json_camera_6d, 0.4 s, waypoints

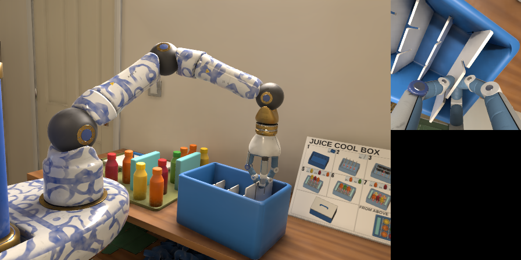R 190 154 874, -4 97 25, 78 18 -59, 0, tips 0 -10 146, 6 4 145, -4 4 145. Base. Camera 493, 6 -98 -20
{"arm": {"position": [0.190, 0.154, 0.874], "rotation": [0.620, -0.170, 0.766, 0.784, 0.182, -0.594], "gripper": 0.000, "thumb": [0.000, -0.010, 0.146], "index": [0.006, 0.004, 0.145], "middle": [-0.004, 0.004, 0.145]}, "base": [0.000, 0.000, 0.000]}

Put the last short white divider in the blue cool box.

{"arm": {"position": [0.186, 0.217, 0.887], "rotation": [0.621, -0.172, 0.765, 0.783, 0.190, -0.592], "gripper": 0.029, "thumb": [0.000, 0.015, 0.129], "index": [-0.023, -0.013, 0.119], "middle": [0.024, -0.013, 0.118]}, "base": [0.000, 0.000, 0.000]}
